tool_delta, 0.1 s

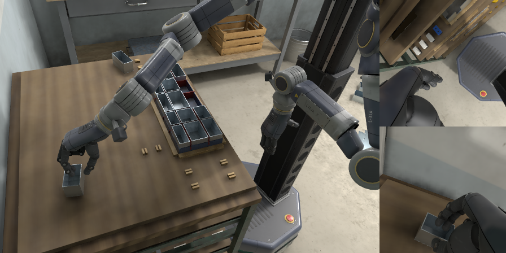R -237 616 454, -13 96 -24, -98 -17 -14, 19, tips 15 30 124, 23 63 125, 6 63 125, -10 40 66, -21 39 59. L 352 696 686, 63 76 15, 71 -64 30, 96, tips 15 12 123, 21 -106 124, 4 -106 125, -13 -107 122, -28 -104 102. Base. Camera 1576, 5 70 71, 100 -6 0

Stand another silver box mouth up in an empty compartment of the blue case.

R498499505500501500494t500505500i500495500m500495500r500500499l500500500 L500500500500500500500
